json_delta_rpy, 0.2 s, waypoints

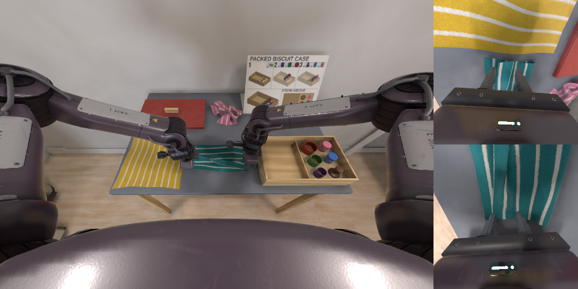R 436 -136 15, 0 0 -100, 100 1 0, 42. L 446 118 34, 34 0 -94, 94 1 34, 42. Base. Head 0 56. Camera 127 0 628, 56 0 -83, 0 -100 0

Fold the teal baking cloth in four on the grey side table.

{"right": {"position": {"x": 0.0, "y": 0.0, "z": 8.0}}, "left": {"position": {"x": 3.7, "y": -0.7, "z": 4.6}, "rotation": {"roll": -1.0, "pitch": 1.6, "yaw": 3.4}}, "base": {"forward": 0.2, "left": 0.0, "turn_left": 0.0}}
